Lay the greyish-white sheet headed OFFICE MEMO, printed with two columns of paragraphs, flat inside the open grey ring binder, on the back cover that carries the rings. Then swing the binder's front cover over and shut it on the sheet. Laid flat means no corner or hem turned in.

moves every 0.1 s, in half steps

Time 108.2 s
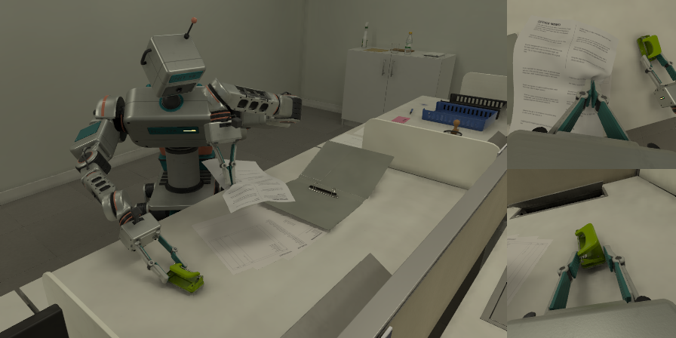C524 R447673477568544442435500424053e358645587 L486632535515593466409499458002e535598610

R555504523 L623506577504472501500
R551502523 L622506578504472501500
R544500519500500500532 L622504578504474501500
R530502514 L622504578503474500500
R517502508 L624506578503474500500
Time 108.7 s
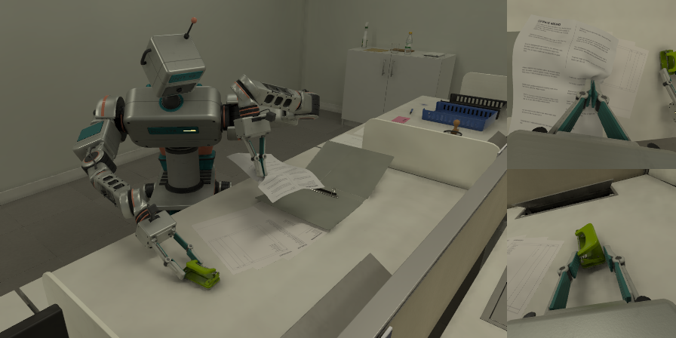C524 R457673481568544441435500424054e363645588 L510633550520593470418499442002e554600626

L623504577503474500500
L622504578504472501500
L618504576504474501500
R499500502 L612504571503476500500
R488490508 L591504559503480500500
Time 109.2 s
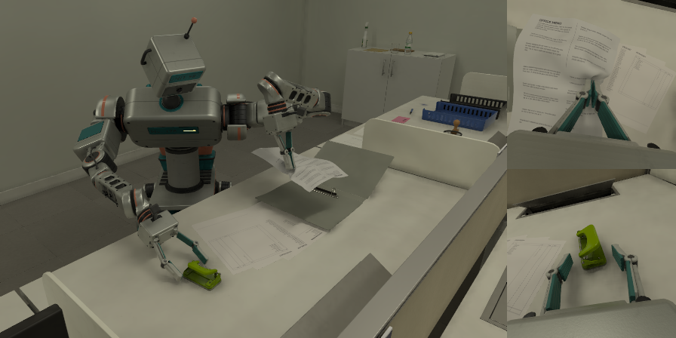C524 R457674482568544441435500424085e363645588 L532633564523594475429499430002e567603644

R475480519 L570502543501484498500
R457464532 L540502527
R440450544
R425436550
R413428548 L502500501
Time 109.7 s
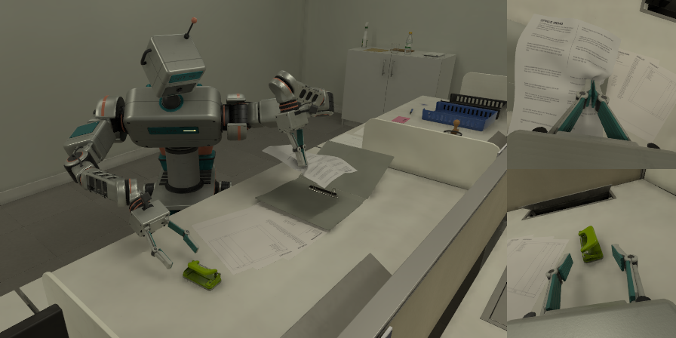C524 R450667487568543441435500424085e345644586 L543633571526594477435499424002e571605650

R411426544
R416430538
R431442529
R448456520
R470474512
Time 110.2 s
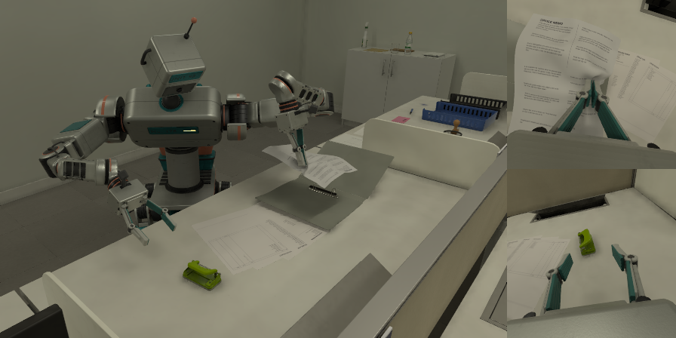C524 R434654495568543441434500424085e325640587 L543633571526594477435500424002e570605650

hold
hold
R497498500
hold
hold
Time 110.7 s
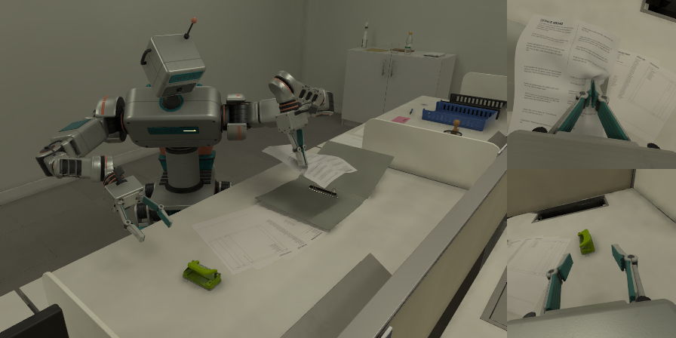C524 R431652496568544441435500424085e323639588 L543633571526594477435500424002e570605650

hold
hold
L502518501
L500538500
L498568496
L493588492
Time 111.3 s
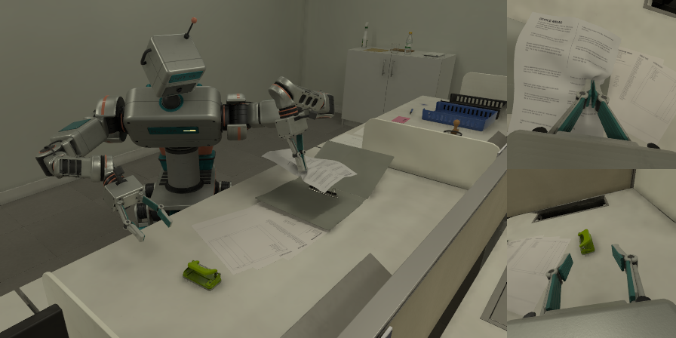C524 R431652496568544442435500424085e323639588 L543640571526594477435500424002e571607651

L490596487
L487594484
L485588483
L486584486
L489578488
